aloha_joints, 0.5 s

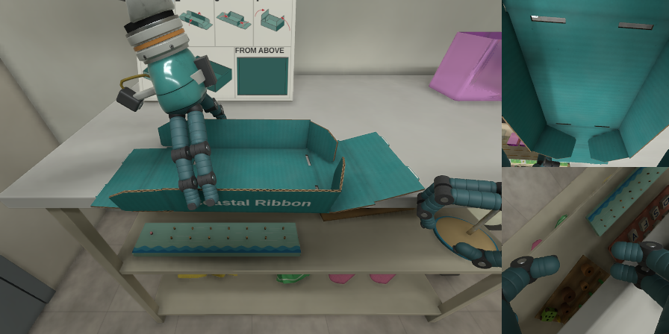R joints 64 86 -97 121 64 -19 2, 361 -267 772, 27 42 -87, 47 73 50, 46, tips 0 -32 129, 12 31 130, -12 31 131. L joints 72 44 -66 97 -97 72 64, 454 51 843, -3 -30 -95, 100 -1 -3, 126, tips 0 102 126, 12 -102 129, -12 -102 129. Torso joints 475. Base. Head 0 40. Camera 193 0 1037, 77 0 -64, 0 -100 0
[1.259, 0.772, -1.152, 1.688, -1.699, 1.253, 1.110, 1.00, 0.000, 0.102, 0.126, 0.012, -0.102, 0.129, -0.012, -0.102, 0.129, 1.115, 1.503, -1.686, 2.109, 1.125, -0.333, 0.035, 0.37, 0.000, -0.032, 0.129, 0.012, 0.031, 0.130, -0.012, 0.031, 0.131, 0.475, 0.000, 0.000, 0.000, 0.000, 0.696]

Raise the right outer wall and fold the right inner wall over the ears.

[1.258, 0.772, -1.153, 1.689, -1.701, 1.253, 1.111, 1.00, 0.000, 0.102, 0.126, 0.012, -0.103, 0.128, -0.012, -0.102, 0.129, 0.953, 1.494, -1.552, 2.118, 0.871, -0.342, 0.303, 0.37, 0.000, -0.032, 0.129, 0.012, 0.031, 0.130, -0.012, 0.031, 0.131, 0.475, 0.000, 0.000, 0.000, 0.001, 0.696]
